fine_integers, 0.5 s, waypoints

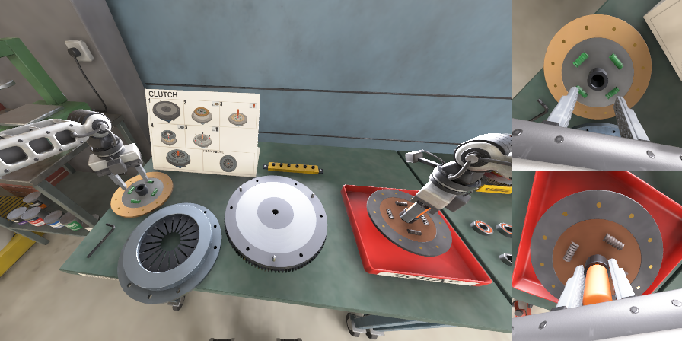R 367 -421 86, 0 0 -100, 55 -83 0, 35. L 489 396 74, 0 0 -100, 49 -87 0, 54. Base. Head 0 45. Camera 122 -1 494, 71 0 -71, 0 -100 0
36675,-42137,8578,-30055,-9048,36,3465,48862,39611,7420,30350,8028,-88,5408,0,0,0,12,7860

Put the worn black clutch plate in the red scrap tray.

36618,-42763,4809,-30068,-9049,50,10,48833,39656,7411,30344,8028,-86,5408,0,-4,5,8,7859
